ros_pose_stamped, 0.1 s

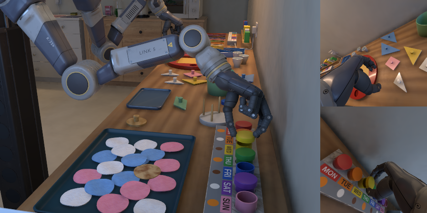R 683 -269 72, 7 -42 -90, 100 0 8, 34, tips 15 21 124, 24 71 126, 6 69 125, -10 43 56, -22 42 51. L 380 480 143, 0 0 -100, -94 -35 0, 49, tips 15 -15 124, 24 -79 125, 6 -79 125, -10 -40 66, -21 -39 60. Base. Camera 650 -976 384, -21 91 -35, 98 22 -1
right_pose: {position: {x: 0.6833, y: -0.2690, z: 0.0719}, orientation: {x: 0.695, y: 0.684, z: -0.126, w: 0.180}}
right_gripper: {position: 0.0341}
right_thumb: {thumb_x: 0.0152, thumb_y: 0.0212, thumb_z: 0.1244}
right_index: {index_x: 0.0237, index_y: 0.0713, index_z: 0.1255}
right_middle: {middle_x: 0.0057, middle_y: 0.0693, middle_z: 0.1246}
right_ring: {ring_x: -0.0103, ring_y: 0.0428, ring_z: 0.0556}
right_little: {little_x: -0.0217, little_y: 0.0418, little_z: 0.0510}
left_pose: {position: {x: 0.3804, y: 0.4803, z: 0.1427}, orientation: {x: 0.821, y: -0.571, z: 0.001, w: 0.002}}
left_gripper: {position: 0.0486}
left_thumb: {thumb_x: 0.0148, thumb_y: -0.0151, thumb_z: 0.1244}
left_index: {index_x: 0.0241, index_y: -0.0785, index_z: 0.1251}
left_middle: {middle_x: 0.0059, middle_y: -0.0788, middle_z: 0.1252}
left_ring: {ring_x: -0.0098, ring_y: -0.0401, ring_z: 0.0660}
left_little: {little_x: -0.0210, little_y: -0.0394, little_z: 0.0598}
base: {forward: 0.0000, left: 0.0000, turn_left: 0.000}

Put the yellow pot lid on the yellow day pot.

right_pose: {position: {x: 0.6864, y: -0.2697, z: 0.0683}, orientation: {x: 0.690, y: 0.690, z: -0.151, w: 0.155}}
right_gripper: {position: 0.0187}
right_thumb: {thumb_x: 0.0165, thumb_y: 0.0300, thumb_z: 0.1232}
right_index: {index_x: 0.0227, index_y: 0.0644, index_z: 0.1243}
right_middle: {middle_x: 0.0058, middle_y: 0.0675, middle_z: 0.1239}
right_ring: {ring_x: -0.0107, ring_y: 0.0424, ring_z: 0.0561}
right_little: {little_x: -0.0212, little_y: 0.0417, little_z: 0.0510}
left_pose: {position: {x: 0.3803, y: 0.4801, z: 0.1427}, orientation: {x: 0.821, y: -0.571, z: 0.001, w: 0.002}}
left_gripper: {position: 0.0485}
left_thumb: {thumb_x: 0.0149, thumb_y: -0.0150, thumb_z: 0.1244}
left_index: {index_x: 0.0242, index_y: -0.0790, index_z: 0.1255}
left_middle: {middle_x: 0.0064, middle_y: -0.0790, middle_z: 0.1256}
left_ring: {ring_x: -0.0099, ring_y: -0.0402, ring_z: 0.0653}
left_little: {little_x: -0.0216, little_y: -0.0394, little_z: 0.0593}
base: {forward: 0.0002, left: -0.0001, turn_left: 0.000}
